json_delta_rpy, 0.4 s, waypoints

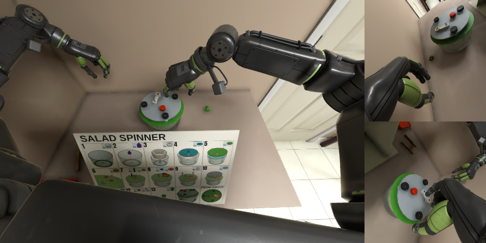R 444 80 210, 28 8 -96, -26 96 0, 48, tips 15 3 125, 15 89 126, 6 44 74, -10 40 66, -22 40 59. L 521 436 195, 0 0 -100, -37 93 0, 27, tips 15 -26 125, 23 -68 125, 6 -68 126, -10 -41 66, -21 -39 59. Base. Head 9 56. Camera 94 14 561, 55 8 -83, 15 -99 0

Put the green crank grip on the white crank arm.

{"right": {"position": {"x": 52.5, "y": -64.0, "z": -18.8}, "rotation": {"roll": 2.3, "pitch": -7.5, "yaw": -3.3}, "grip": 0.30, "thumb": {"thumb_x": 0.2, "thumb_y": 12.7, "thumb_z": -0.2}, "index": {"index_x": 0.1, "index_y": -10.4, "index_z": -0.2}, "middle": {"middle_x": 0.0, "middle_y": 0.0, "middle_z": -0.1}, "ring": {"ring_x": -0.1, "ring_y": 0.5, "ring_z": -0.6}, "little": {"little_x": 0.2, "little_y": 0.0, "little_z": 0.0}}, "left": {"position": {"x": 0.0, "y": -0.4, "z": 0.2}, "grip": 0.28, "thumb": {"thumb_x": 0.0, "thumb_y": -0.1, "thumb_z": 0.0}, "index": {"index_x": 0.3, "index_y": -0.2, "index_z": 0.0}, "middle": {"middle_x": 0.0, "middle_y": -0.6, "middle_z": 0.2}, "ring": {"ring_x": 0.0, "ring_y": 0.0, "ring_z": -0.4}, "little": {"little_x": -0.5, "little_y": 0.0, "little_z": 0.0}}, "base": {"forward": 0.1, "left": 0.0, "turn_left": 0.0}}
